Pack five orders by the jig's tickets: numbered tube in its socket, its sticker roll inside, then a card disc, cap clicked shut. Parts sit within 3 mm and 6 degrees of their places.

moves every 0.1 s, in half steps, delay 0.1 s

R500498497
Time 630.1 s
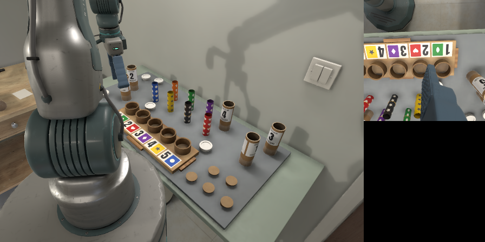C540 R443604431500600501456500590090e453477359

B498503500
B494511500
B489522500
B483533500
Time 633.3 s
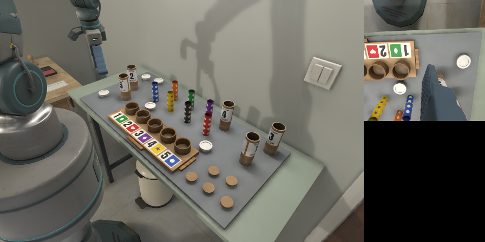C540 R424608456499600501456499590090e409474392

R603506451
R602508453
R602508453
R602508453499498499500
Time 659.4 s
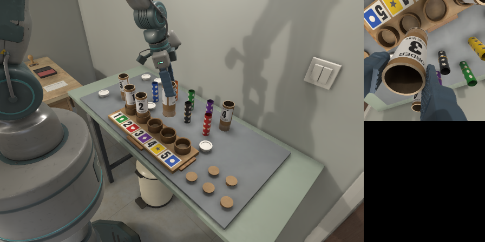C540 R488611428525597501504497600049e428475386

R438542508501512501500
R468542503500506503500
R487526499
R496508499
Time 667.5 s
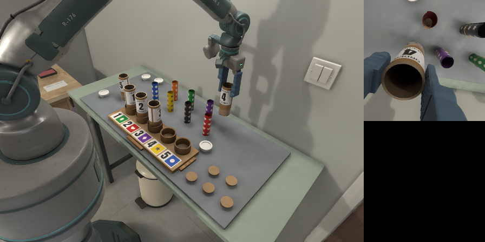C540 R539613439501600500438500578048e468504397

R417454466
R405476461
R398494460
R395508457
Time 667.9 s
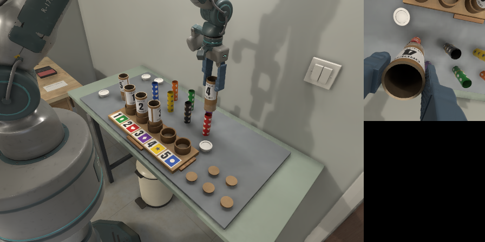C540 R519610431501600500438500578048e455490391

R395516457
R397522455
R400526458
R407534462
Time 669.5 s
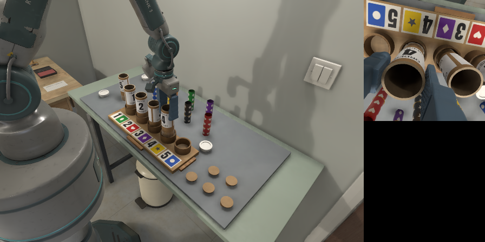C540 R487633418499600502438498578048e449486390

R497526497
R497512497
hold
hold
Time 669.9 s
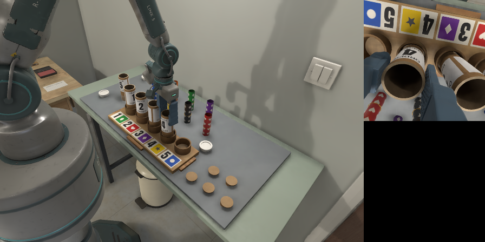C540 R486637418500600502438499578048e451488392

R499500499501500501516
hold
hold
hold
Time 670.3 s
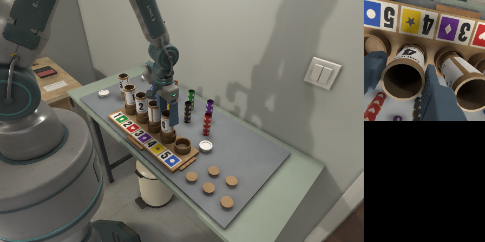C540 R486637418499600502438498578064e451488392

R499492499
R497468500
R496444502
R496434502
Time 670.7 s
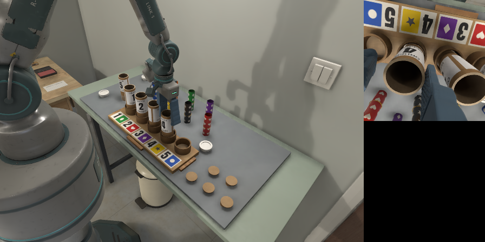C540 R486631418499600502438498578064e447484389

R493440504
R481456523
R465470546
R447482568499500499500
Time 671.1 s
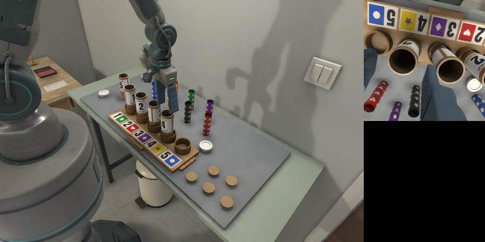C540 R482622423499600502438498578064e439480387

R436490583
R431496589
R431500589
R431504589
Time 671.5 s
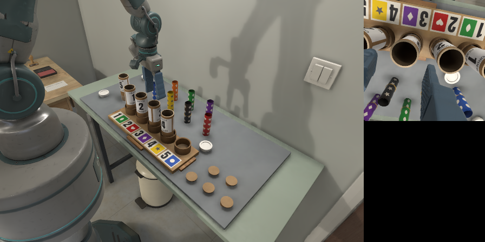C540 R469621442500600501438499578064e432480396

R431506589501500501500
R431506589
R431508589500500500500
R431508589
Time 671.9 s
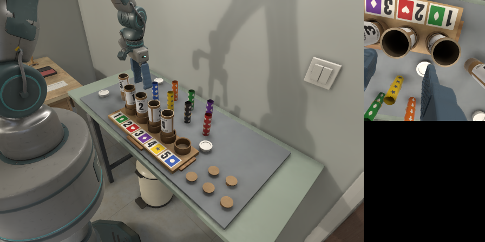C540 R454622461501600500438500578064e426484407

R431508589501500501500
R432508587
R432510587501500501500
R435510584
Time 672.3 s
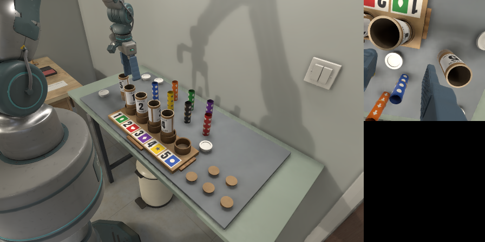C540 R439625481500600500438501578064e420490419

R440512578
R454512561
R467510541
R484504518
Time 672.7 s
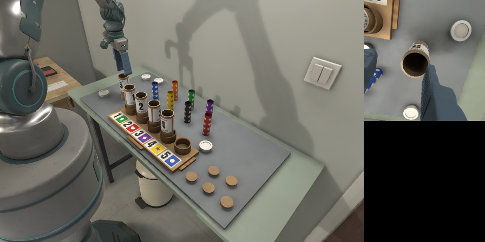C540 R429628495500600500438500578064e415497427

R494500503
hold
hold
R500498497500500500500
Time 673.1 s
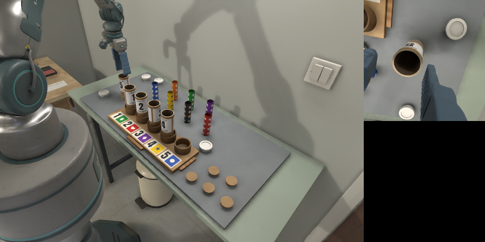C540 R429628496500600500438500578064e415497428

hold
R500506497
R500524497
R498540496
R498546496
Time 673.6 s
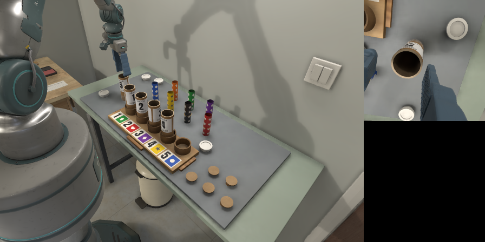C540 R429633495500600500438500578064e416500430

R498542496
R501534496
R503522494
hold
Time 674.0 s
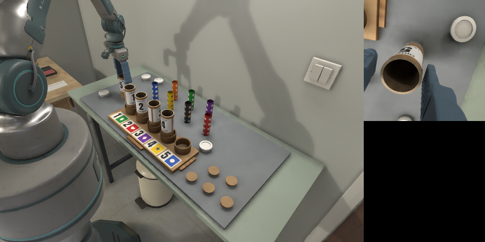C540 R429641495500600500438500578064e417504434

hold
hold
hold
R497498497500500500481
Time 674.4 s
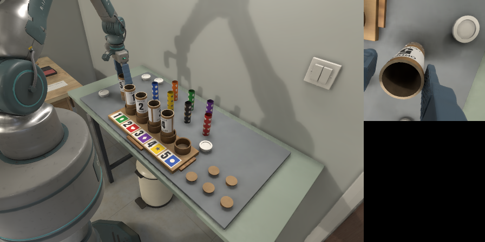C540 R429641495500600500438500578064e417504434

hold
hold
hold
R500492497
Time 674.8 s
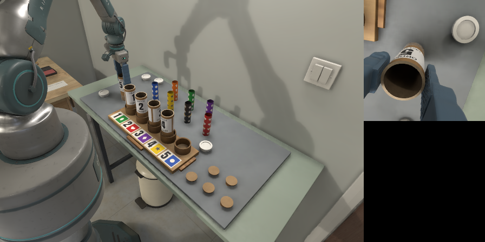C540 R429642495500600500438500578049e417504434

R501468496
R503440494500500500495
R505412488
R511398483
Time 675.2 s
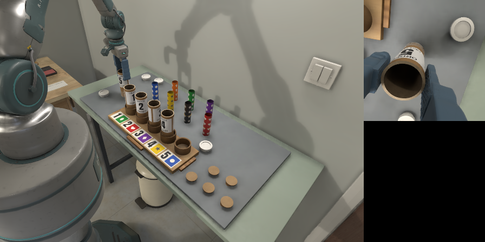C540 R430631494500600500438500578049e416498428

R520394472
R528398461
R539410446
R547422438
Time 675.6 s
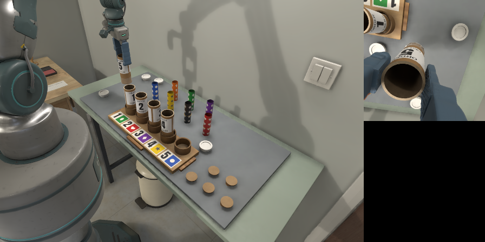C540 R437608485500600500438499578048e416486414

R555438426
R561452420
R565468416
R568478413
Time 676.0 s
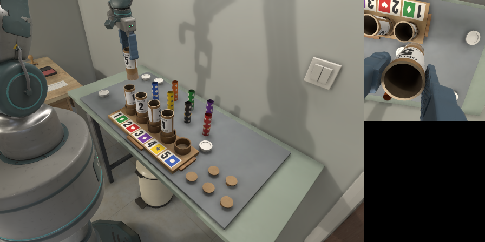C540 R449599470500600501438499578048e419478399

R569484411
R569486411
R569486411
R569486411
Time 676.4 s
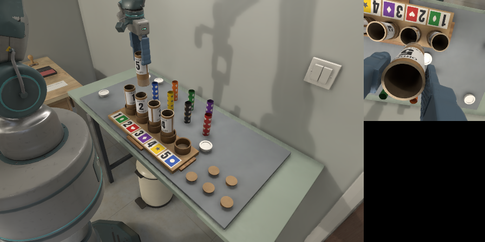C540 R465596449499600501438499578048e421474388

R569486411
R569488411
R568488410
R569490411
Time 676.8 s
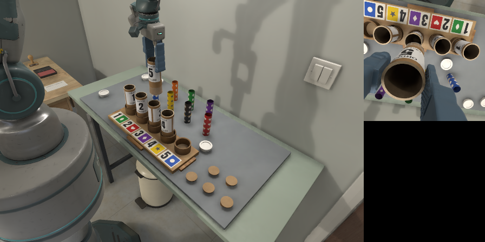C540 R478594433499600500438499578048e423473379

R569498411
R568510413499500499500
R564528420
R557546427
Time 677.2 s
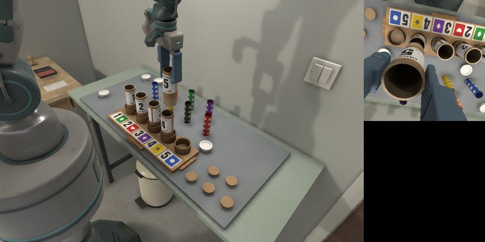C540 R492596415499600501438499578048e429473375

R546566439499500499500
R538580451
R526590467
R516592480
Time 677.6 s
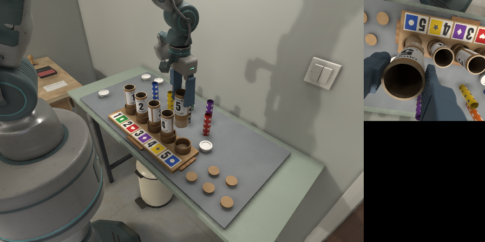C540 R501612405499600500438499578048e442478377

R507576490
R500552494
R496526499
hold
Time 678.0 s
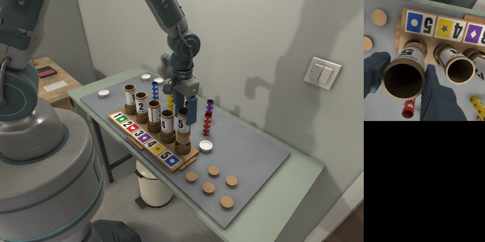C540 R502625403500600500438500578048e450483380

hold
hold
R499514499501500501500
R497532497503500503500
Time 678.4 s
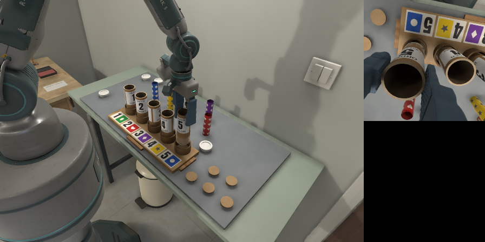C540 R501626403500600500438499578048e451484380

R499544499
R499544499
R499536499
R499526499
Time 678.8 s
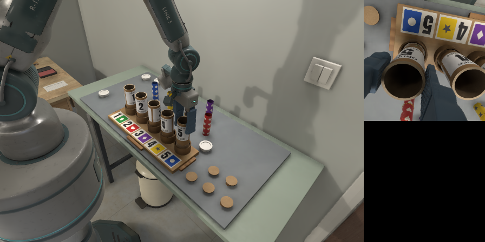C540 R502635403499600501438498578048e458489383

R497514500
R497502500
hold
hold
